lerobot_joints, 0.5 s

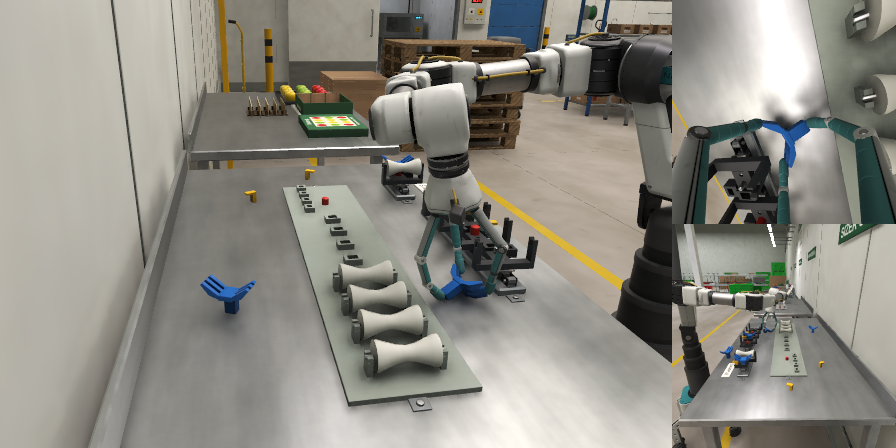R joints 88 28 -86 75 -85 97 -64, 553 -66 23, -24 4 -97, 35 -93 -12, 74, tips 0 -42 199, 38 22 199, -38 21 199. Torso joints 292. Base. Camera 1168 483 438, -51 -78 -37, -84 55 2
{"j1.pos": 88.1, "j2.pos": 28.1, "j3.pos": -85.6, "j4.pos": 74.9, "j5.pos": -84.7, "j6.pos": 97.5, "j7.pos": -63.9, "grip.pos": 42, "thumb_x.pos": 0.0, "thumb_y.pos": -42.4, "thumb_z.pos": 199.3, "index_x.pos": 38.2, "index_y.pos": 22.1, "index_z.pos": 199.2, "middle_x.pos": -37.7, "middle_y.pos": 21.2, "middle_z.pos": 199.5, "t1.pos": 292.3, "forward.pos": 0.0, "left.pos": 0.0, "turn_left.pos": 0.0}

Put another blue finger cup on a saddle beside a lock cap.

{"j1.pos": 88.3, "j2.pos": 24.7, "j3.pos": -85.7, "j4.pos": 70.3, "j5.pos": -84.9, "j6.pos": 97.5, "j7.pos": -65.2, "grip.pos": 29, "thumb_x.pos": 0.0, "thumb_y.pos": -34.9, "thumb_z.pos": 198.0, "index_x.pos": 27.2, "index_y.pos": 11.9, "index_z.pos": 196.9, "middle_x.pos": -31.3, "middle_y.pos": 19.8, "middle_z.pos": 198.6, "t1.pos": 292.3, "forward.pos": 0.0, "left.pos": 0.1, "turn_left.pos": 0.0}
